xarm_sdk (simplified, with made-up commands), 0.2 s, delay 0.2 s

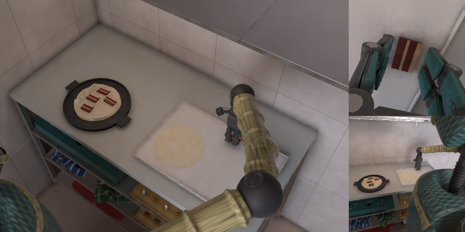R 885 -266 39, -1 0 -100, 100 2 -1, 47. Camera -16 -600 1340, 51 35 -78, 55 -83 -1
arm.set_servo_cartesian([884.8, -266.4, 38.6, -179.5, -0.2, 91.4])
arm.set_gripper_position(358)

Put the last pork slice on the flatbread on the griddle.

arm.set_servo_cartesian([885.1, -266.5, 24.6, -179.6, -0.3, 91.9])
arm.set_gripper_position(306)
